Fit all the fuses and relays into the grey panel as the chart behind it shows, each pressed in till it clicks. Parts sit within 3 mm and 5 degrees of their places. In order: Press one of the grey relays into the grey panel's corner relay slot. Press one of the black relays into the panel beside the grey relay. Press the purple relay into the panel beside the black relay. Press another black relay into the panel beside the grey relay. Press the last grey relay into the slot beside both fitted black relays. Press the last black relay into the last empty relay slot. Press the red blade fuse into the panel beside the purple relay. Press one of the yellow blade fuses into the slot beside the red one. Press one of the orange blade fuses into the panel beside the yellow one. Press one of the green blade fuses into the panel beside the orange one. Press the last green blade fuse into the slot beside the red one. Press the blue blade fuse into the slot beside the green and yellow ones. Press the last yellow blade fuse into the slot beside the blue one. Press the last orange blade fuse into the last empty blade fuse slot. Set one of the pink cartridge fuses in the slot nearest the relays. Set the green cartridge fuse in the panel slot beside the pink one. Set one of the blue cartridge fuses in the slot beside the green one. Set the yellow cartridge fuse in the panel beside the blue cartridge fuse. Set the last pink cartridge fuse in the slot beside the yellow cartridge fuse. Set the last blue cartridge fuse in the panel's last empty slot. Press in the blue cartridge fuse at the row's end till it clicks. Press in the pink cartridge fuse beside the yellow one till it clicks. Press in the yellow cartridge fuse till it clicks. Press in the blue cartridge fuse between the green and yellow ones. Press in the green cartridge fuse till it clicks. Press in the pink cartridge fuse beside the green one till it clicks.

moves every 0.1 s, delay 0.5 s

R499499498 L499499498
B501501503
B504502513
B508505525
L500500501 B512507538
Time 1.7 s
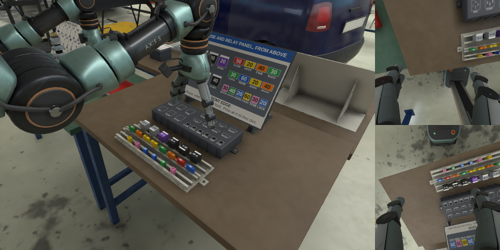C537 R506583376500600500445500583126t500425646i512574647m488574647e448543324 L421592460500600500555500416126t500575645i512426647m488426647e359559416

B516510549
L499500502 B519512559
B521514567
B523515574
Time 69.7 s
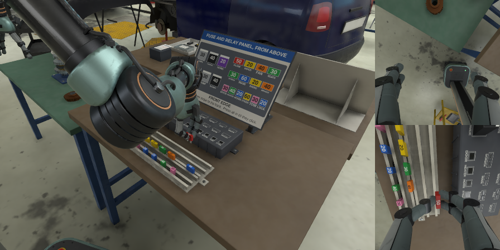C537 R507624409506600507568491572002t500491644i512510646m488510646e480553329 L321592499500600500595500470126t500575645i512426647m488426647e300559426

R516499544
R513500534
R508502519500500499500
R503503508
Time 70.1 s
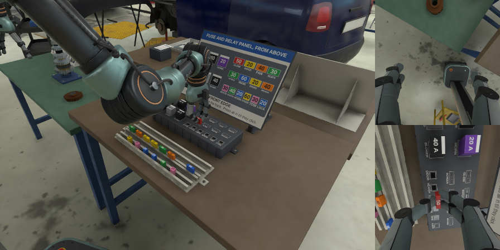C537 R515624430506600507569491572002t500491644i512510646m488510646e476559355 L321592499500600500595500470126t500575645i512426647m488426647e300559426

hold
R500500499
hold
hold
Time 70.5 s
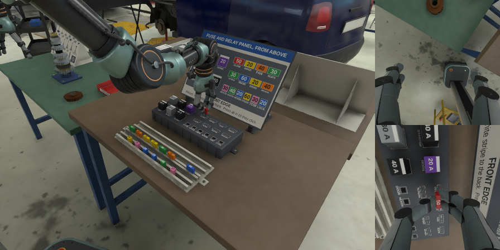C537 R521625445506600507569491572002t500491644i512510646m488510646e475555374 L321592499500600500595500470126t500575645i512426647m488426647e300559426

R499501500501499499500
R498503500501498499500
R498504499
R499504499
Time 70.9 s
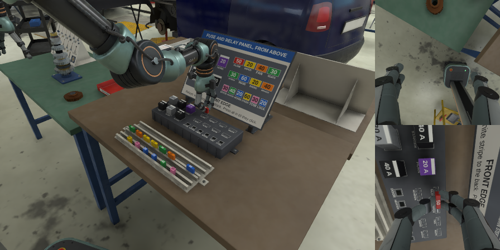C537 R521626446507600507569490572002t500491644i512510646m488510646e474554376 L321592499500600500595500470126t500575645i512426647m488426647e300559426

R499504499
R499504499
R500503499
hold
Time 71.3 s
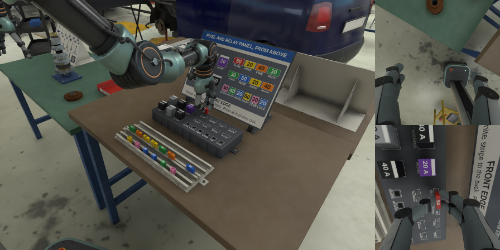C537 R521627446507599508567489573002t500491644i512510646m488510646e474555375 L321592499500600500595500470126t500575645i512426647m488426647e300559426

hold
R500506499
R500510498
R499511498
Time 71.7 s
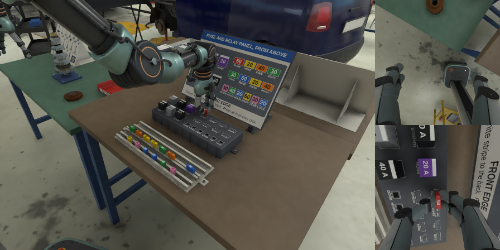C537 R520629446507599508567489573002t500491644i512510646m488510646e473555376 L321592499500600500595500470126t500575645i512426647m488426647e300559426

R499511498t500528482
R500511498
R500509498
R499503498
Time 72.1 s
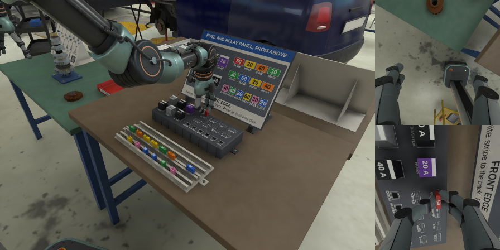C537 R521630446507599508567489573002t500491644i512510646m488510646e473555377 L321592499500600500595500470126t500575645i512426647m488426647e300559426

R499500499
R500498499
R500497499
R499496499
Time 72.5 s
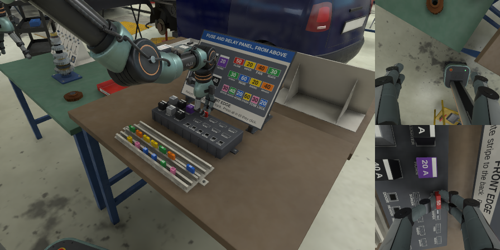C537 R521631446508599508567489573002t500491644i512510646m488510646e473554377 L321592499500600500595500470126t500575645i512426647m488426647e300559426

Rt500529481
hold
hold
Rt500516492i500487494m500487494
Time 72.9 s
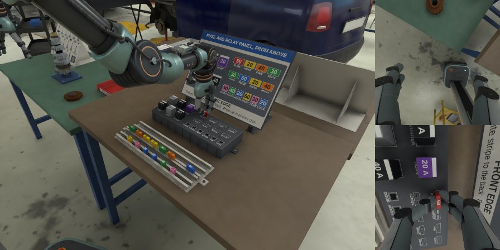C537 R521631446507599508567489573002t500491644i512510646m488510646e473555377 L321592499500600500595500470126t500575645i512426647m488426647e300559426

R499497499t500499500i500499500m500499500
Rt500499500i500501500m500501500
Rt500498500i500503500m500503500
Rt500498499i500504499m500504499
Rt500496500i500505500m500505500
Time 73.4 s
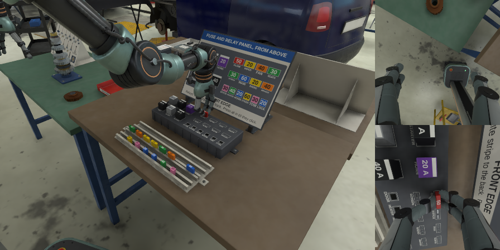C537 R521631446507599508567489573003t500491644i512511646m488510646e473555376 L321592499500600500595500470126t500575645i512426647m488426647e300559426

Rt500495500
Rt500496501
hold
Rm500501500
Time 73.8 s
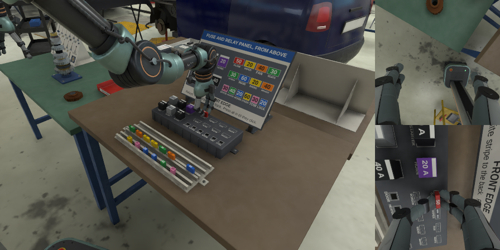C537 R520630446507599508567489573009t500487645i512513646m488513646e473555376 L321592499500600500595500470126t500575645i512426647m488426647e300559426

R498494498t500499500
R497485496
R490477490
R479473481
R468476473
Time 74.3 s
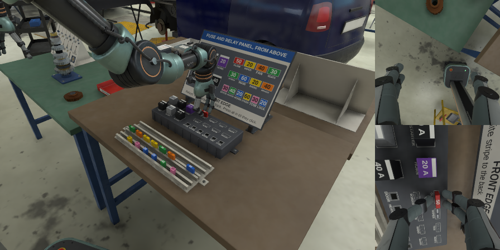C537 R521630446507599508567489573018t500482645i512517646m488517647e473555376 L321592499500600500595500470126t500575645i512426647m488426647e300559426

R462483468
R458490465
R459495465499501501500
R459499465
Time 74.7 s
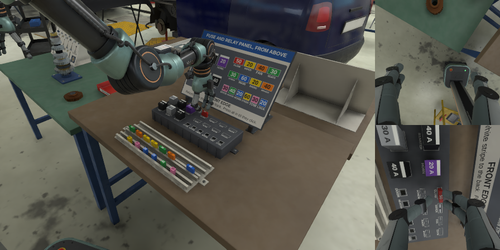C537 R516622443508599508567489573019t500481645i512517646m488517647e473558368 L321592499500600500595500470126t500575645i512426647m488426647e300559426

R459503465
R459508465
R459514466
R465519471
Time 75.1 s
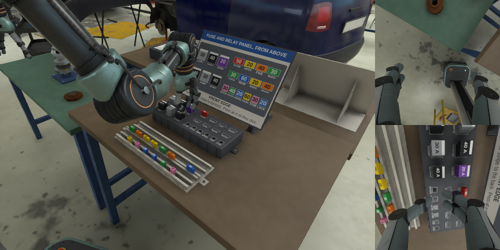C537 R499617429508599508568489573019t500481645i512517646m488517647e470563348 L321592499500600500595500470126t500575645i512426647m488426647e300559426

R474525478
R485526487
R493520494
R499510498
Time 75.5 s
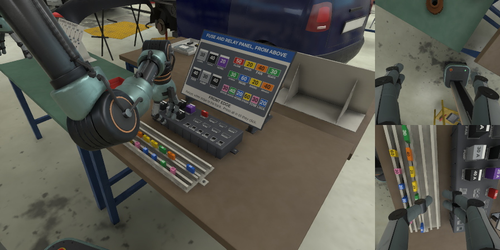C537 R482620415507599508568489573019t500481645i512517646m488517647e462565332 L321592499500600500595500470126t500575645i512426647m488426647e300559426

hold
hold
hold
R499499499
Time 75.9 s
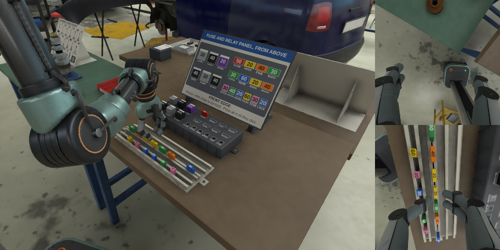C537 R474630409507599507568490573019t500481645i512517646m488517647e452567327 L321592499500600500595500470126t500575645i512426647m488426647e300559426

R499501499
R500506499
R500510499
R500513499
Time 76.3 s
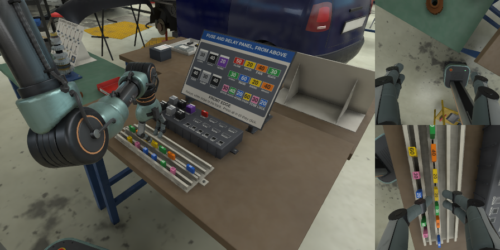C537 R474631409507599507568490573019t500481645i512517646m488517647e452567327 L321592499500600500595500470126t500575645i512426647m488426647e300559426

R500512500
R500508499
R500504499
R500502499
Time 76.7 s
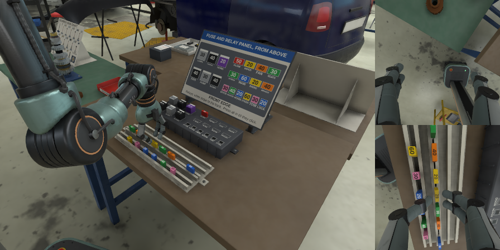C537 R474634409507600507568490573019t500481645i512517646m488517647e451568327 L321592499500600500595500470126t500575645i512426647m488426647e300559426

hold
hold
Rt500503500i500497500m500497500
Rt500504500i500496500m500495500
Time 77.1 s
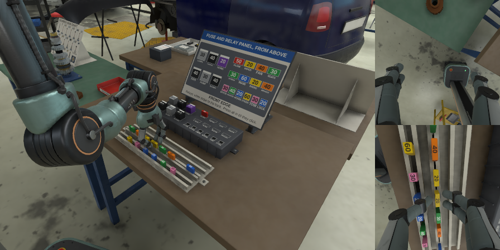C537 R474638409507599507568490573019t500481645i512517646m488517647e450568328 L321592499500600500595500470126t500575645i512426647m488426647e300559426

Rt500504500i500495500
Rt500504500i500495500m500495500
Rt500504500i500495500m500495500
Rt500504500i500495500m500495500
Rt500499500i500498500m500498500
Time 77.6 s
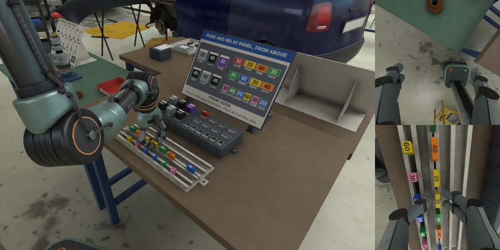C537 R474638409507599507568490573015t500484645i512515646m488515647e450569328 L321592499500600500595500470126t500575645i512426647m488426647e300559426

Rt500510495i500492496m500492496
Rt500523487i500483491m500483491
Rt500532480i500476487m500476487
R500498499t500530481i500478488
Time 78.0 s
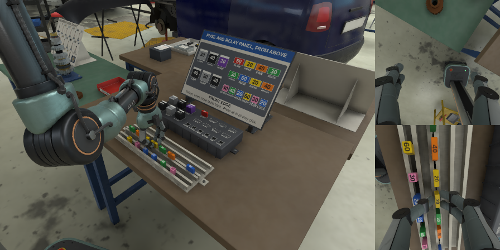C537 R474638409507599507568490573006t500487646i512510647m488511647e450569328 L321592499500600500595500470126t500575645i512426647m488426647e300559426

R500491499t500529482i500477488
R501481500
R512473506
R526469513
R538475520500501501500
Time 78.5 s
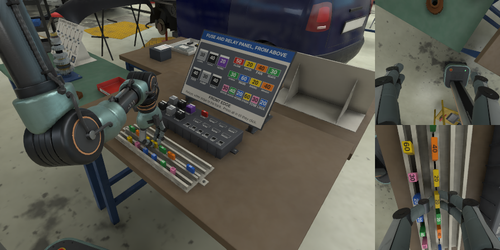C537 R474638409507599507568490573003t500489644i512509646m488509646e450568328 L321592499500600500595500470126t500575645i512426647m488426647e300559426

R545485524
R547493526500500500500
R547496526
R546497525
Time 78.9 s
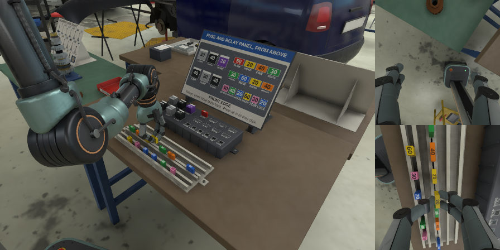C537 R478630411507599507568490573002t500489644i512509646m488509646e457566330 L321592499500600500595500470126t500575645i512426647m488426647e300559426

R547498525
R546499524
R546499524
R540499522
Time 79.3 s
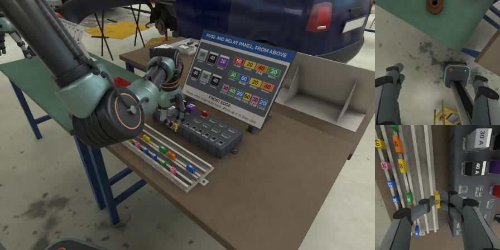C537 R497624421506600507569491572002t500489644i512509646m488509646e470563342 L321592499500600500595500470126t500575645i512426647m488426647e300559426

R531500517
R518502510
R508503504
R501502500
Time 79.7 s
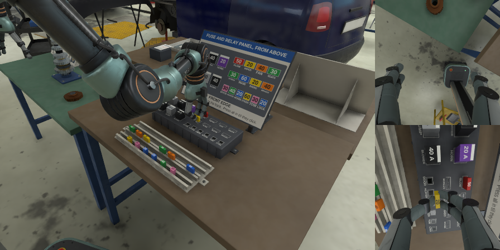C537 R517624431506600507569491572002t500489644i512509646m488509646e477557359 L321592499500600500595500470126t500575645i512426647m488426647e300559426

R500500499
hold
hold
R499501500500501500500
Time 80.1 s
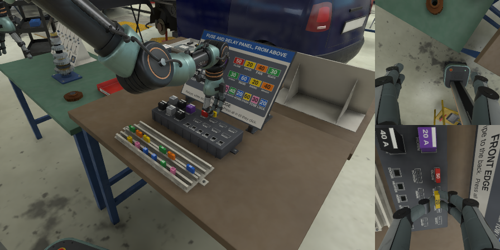C537 R529625438506600507568491572002t500489644i512509646m488509646e479553370 L321592499500600500595500470126t500575645i512426647m488426647e300559426

R499503500501502499500
R499504499
R499504498500501500500
R500504499
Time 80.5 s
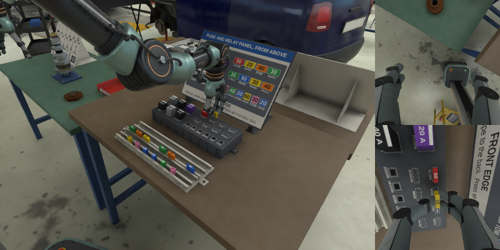C537 R529626438507600507568490572002t500489644i512509646m488509646e479553370 L321592499500600500595500470126t500575645i512426647m488426647e300559426

R499504499
R499503499
hold
hold
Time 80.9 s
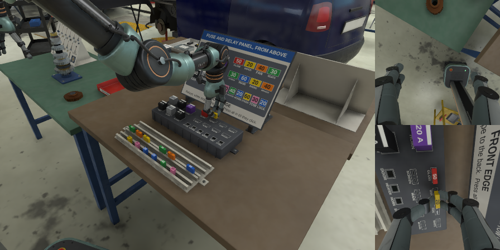C537 R529628438508599508570489571002t500489644i512509646m488509646e478553371 L321592499500600500595500470126t500575645i512426647m488426647e300559426

R499506498
R499510498
R499511498
R499511498
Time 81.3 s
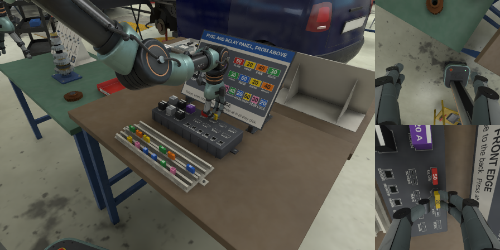C537 R529629438507599508570489571002t500490644i512509646m488509646e478553372 L321592499500600500595500470126t500575645i512426647m488426647e300559426

R499511498t500527484i500477487m500476487
hold
R499503498
R499500498
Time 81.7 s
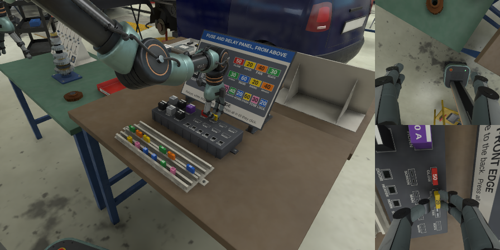C537 R529630438508599508570489571002t500490644i512509646m488509646e478553373 L321592499500600500595500470126t500575645i512426647m488426647e300559426

R500498499
R500496499
hold
hold
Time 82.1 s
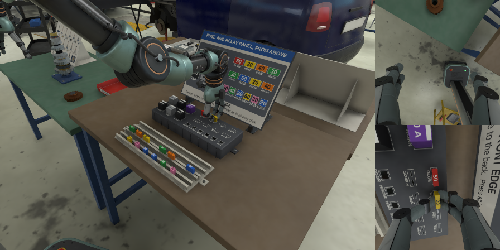C537 R529631438508599508570489571002t500490644i512509645m488509646e478553373 L321592499500600500595500470126t500575645i512426647m488426647e300559426

Rt500522489i500482492m500482491
R499497499t500508497i500494498m500493498
Rt500499500i500501500m500501500
Rt500498500i500502500m500502500
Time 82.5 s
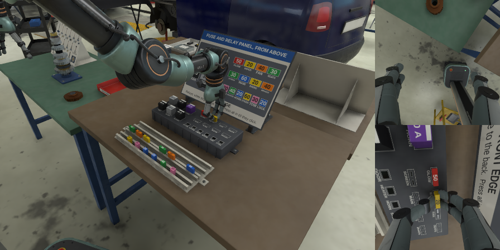C537 R529631438507599507570490571002t500489644i512509645m488509646e478553372 L321592499500600500595500470126t500575645i512426647m488426647e300559426

Rt500498499i500503499m500503499
Rt500497499i500504499m500503499
Ri500503500m500503500
Ri500503500m500503500
Rt500499501i500503501m500503501
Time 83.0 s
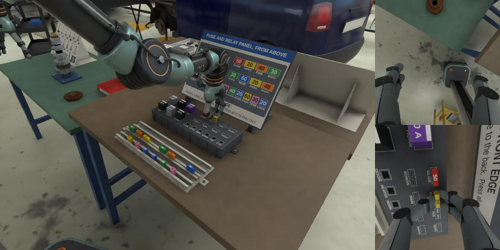C537 R529630438507599507570490571006t500487645i512510646m488511647e478553372 L321592499500600500595500470126t500575645i512426647m488426647e300559426

Rt500498501i500503501m500503501
R499497498
R498489497
R495481494i500501500m500501500
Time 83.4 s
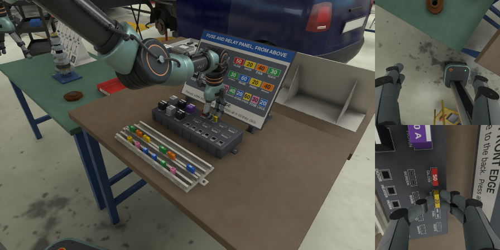C537 R529630438507599507570490571013t500484644i512514646m488514646e478553372 L321592499500600500595500470126t500575645i512426647m488426647e300559426

R487475484
R479474473
R471479465
R467486461500499501500
R465493459
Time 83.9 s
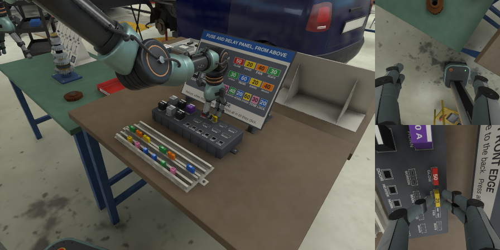C537 R529628438507599507570490571017t500482645i512516646m488517647e479554369 L321592499500600500595500470126t500575645i512426647m488426647e300559426

R464497458
R463501458
R464504458500499501500
R466509460
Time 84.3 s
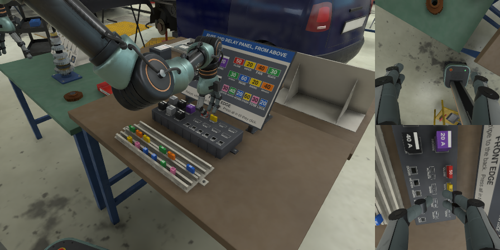C537 R519618427508599508570489571018t500482645i512517646m488517647e480556347 L321592499500600500595500470126t500575645i512426647m488426647e300559426

R466516461
R474522470
R482527478
R490523488
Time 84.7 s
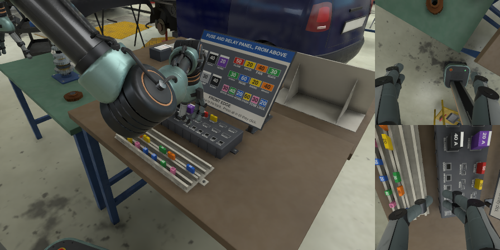C537 R504618410508599508569489571018t500482645i512517646m488517647e482550326 L321592499500600500595500470126t500575645i512426647m488426647e300559426

R496515495
R499507499
hold
hold
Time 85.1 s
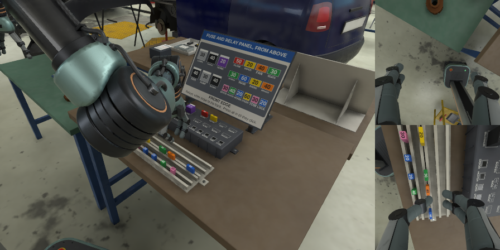C537 R492625396507599508569489572018t500482645i512517646m488517647e477549314 L321592499500600500595500470126t500575645i512426647m488426647e300559426

hold
R499504499
R499509499500499500500
R500512500
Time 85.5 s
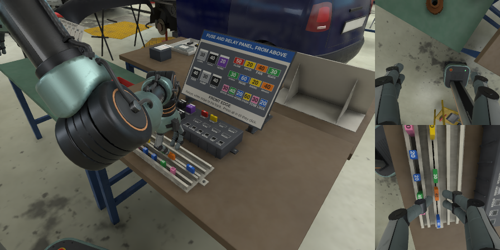C537 R490631394507599508569490572018t500482645i512517646m488517647e474552314 L321592499500600500595500470126t500575645i512426647m488426647e300559426

R500513500
R500510499
R500506499
hold
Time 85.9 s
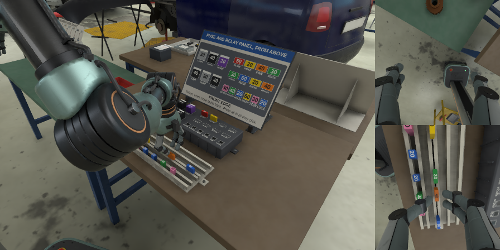C537 R490633394507599508569490572018t500482645i512517646m488517647e473552314 L321592499500600500595500470126t500575645i512426647m488426647e300559426

R499500499
hold
hold
Rt500503501i500496500m500495500
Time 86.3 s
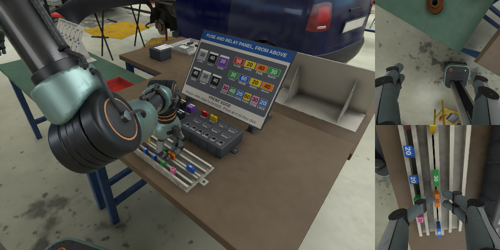C537 R490638394506600508568490573018t500482645i512517646m488517647e469555315 L321592499500600500595500470126t500575645i512426647m488426647e300559426

Rt500504501
Rt500504500i500496500m500495500
Rt500506500i500495500m500494500
Rt500506500i500495500m500495500
Rt500505500i500495500m500494500
Rt500506497i500496498m500495497
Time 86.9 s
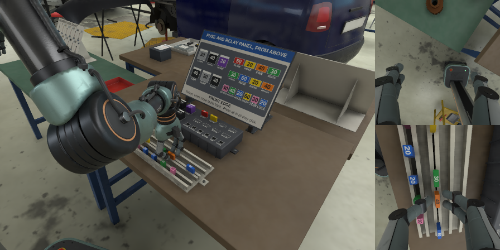C537 R490638394507599508568490573015t500483645i512516646m488515647e469556316 L321592499500600500595500470126t500575645i512426647m488426647e300559426

Rt500518490i500486494m500485493
Rt500529481i500478488m500477487
Rt500531480i500476487m500475486
R500498500i500475487m500474486
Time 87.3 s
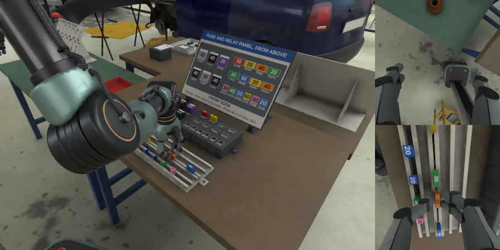C537 R490638394507599508568490573006t500488646i512512647m488511647e469556316 L321592499500600500595500470126t500575645i512426647m488426647e300559426

R499490500
R501481501
R511473508
R523470516
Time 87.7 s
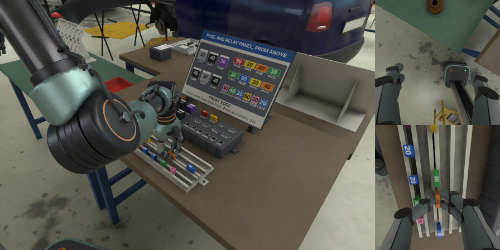C537 R490638394507599508568490573003t500490645i512510646m488509647e469556316 L321592499500600500595500470126t500575645i512426647m488426647e300559426

R532476525
R538485529
R540492532
R540496532
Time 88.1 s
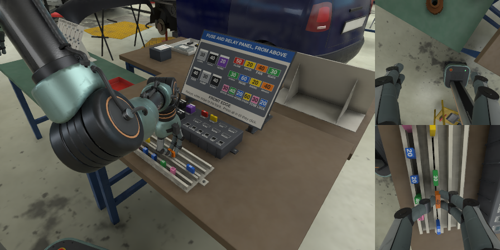C537 R491633395507599508568490573002t500490645i512510646m488509646e474552316 L321592499500600500595500470126t500575645i512426647m488426647e300559426

R541498532
R540498531
R541499531
R540499531
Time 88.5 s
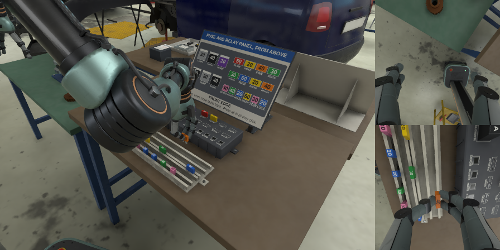C537 R505625406506600508568490573002t500490645i512510646m488509646e481552328 L321592499500600500595500470126t500575645i512426647m488426647e300559426

R533500526
R526501521
R515502511
R506502504
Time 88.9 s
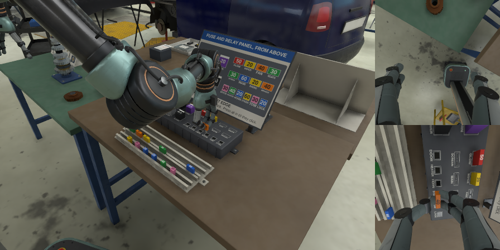C537 R523624419506600508568491573002t500490645i512510646m488509646e482554348 L321592499500600500595500470126t500575645i512426647m488426647e300559426

hold
R499500499500501499500
hold
hold
